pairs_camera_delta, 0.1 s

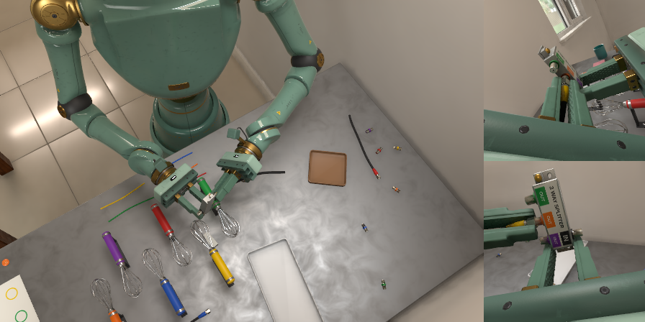R -96 121 1162, 74 62 -26, -66 60 -46, 25. L -60 84 1144, -55 75 -36, -62 -9 78, 11. Base. Camera 1337, 0 -40 -92

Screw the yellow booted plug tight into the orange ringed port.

R: position x=+1 y=+1 z=+0 rotation rx=+0.1 ry=-0.2 rz=-0.1 grip=-25 | L: position x=+0 y=+0 z=+0 rotation rx=-3.6 ry=+3.5 rz=-2.1 grip=+15
